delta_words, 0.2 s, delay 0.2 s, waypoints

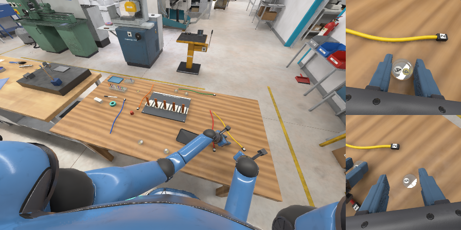R 400 658 211, 49 78 40, 64 0 -77, 52. L 374 739 360, 73 65 18, 24 0 -97, 39. Base. Head 8 52. Camera 766, 0 78 62, 100 0 0

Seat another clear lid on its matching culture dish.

R right 0 tipaway 0 L left 2 down 5 tipaway 0 close 3 B500501500
